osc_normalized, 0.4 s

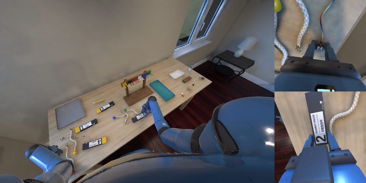R 474 -192 870, -9 33 -94, 97 25 0, 49. L 334 592 852, 0 0 -100, -44 90 1, 35. Base. Camera 103 -20 1764, 60 -16 -79, -26 -96 0

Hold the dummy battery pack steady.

[-0.064, -0.015, -0.025, 0.000, 0.000, 0.000, -0.03, 0.000, 0.000, 0.000, 0.000, 0.000, 0.000, 0.26, 0.000, 0.000, 0.000]
